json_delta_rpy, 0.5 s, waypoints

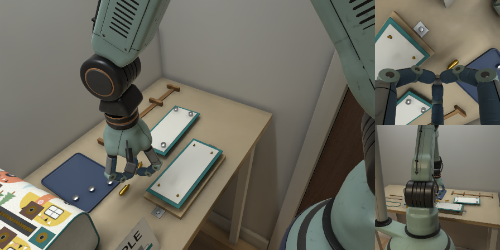R 374 151 71, 0 0 -100, 88 47 0, 10, tips 0 -13 131, 12 7 132, -11 7 132. Base. Camera 12 346 540, 54 -54 -65, -72 -69 -3

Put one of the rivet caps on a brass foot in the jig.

{"arm": {"position": {"x": -38.8, "y": -28.9, "z": -12.0}, "rotation": {"roll": -0.2, "pitch": 0.2, "yaw": -17.6}, "grip": 0.00, "thumb": {"thumb_x": 0.0, "thumb_y": 2.4, "thumb_z": -1.7}, "index": {"index_x": -4.2, "index_y": -2.5, "index_z": -2.7}, "middle": {"middle_x": 4.6, "middle_y": -2.6, "middle_z": -2.7}}, "base": {"forward": -0.1, "left": 0.0, "turn_left": 0.0}}
